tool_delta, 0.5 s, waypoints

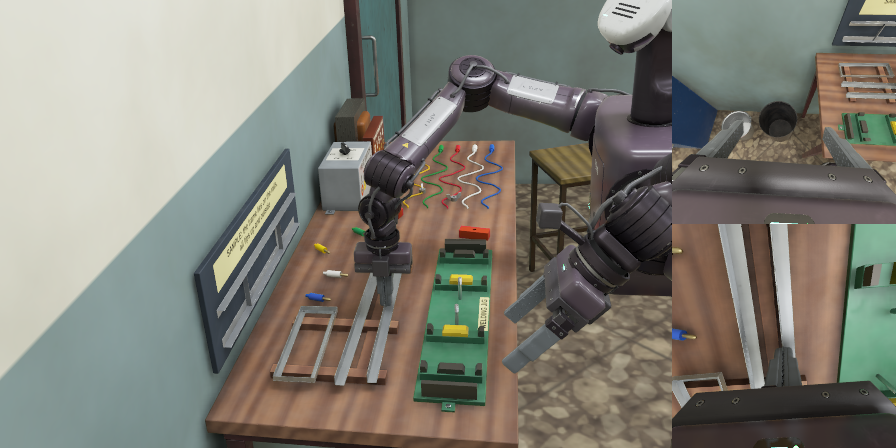R 31 821 1326, 0 100 0, 98 0 -19, 1. L 176 552 784, -67 73 9, 22 8 97, 110. Base. Camera 854, -4 44 90, 100 9 0

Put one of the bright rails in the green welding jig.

R500505438500500489499 L500500500500500500500 B500500500
